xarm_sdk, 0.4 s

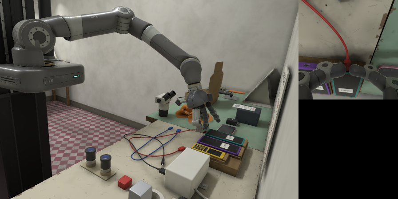R 685 285 800, 35 -13 -93, 19 98 -6, 4, tips 0 -16 159, 30 126 155, 0 11 160, -30 126 156. Camera 751 -535 1146, -36 89 -28, 92 39 7
arm.set_servo_cartesian([684.8, 284.5, 800.5, -176.2, 21.8, 170.6])
arm.set_gripper_position(25)
arm.move_thumb(0.0, -16.2, 159.0)
arm.move_index(30.3, 126.2, 155.3)
arm.move_middle(0.0, 11.5, 160.1)
arm.move_ring(-30.3, 126.1, 155.7)

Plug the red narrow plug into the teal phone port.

arm.set_servo_cartesian([690.5, 283.3, 800.5, -176.2, 21.9, 170.7])
arm.set_gripper_position(0)
arm.move_thumb(0.0, 0.9, 147.3)
arm.move_index(30.3, 126.1, 155.4)
arm.move_middle(0.0, -13.2, 143.3)
arm.move_ring(-30.3, 126.5, 155.7)
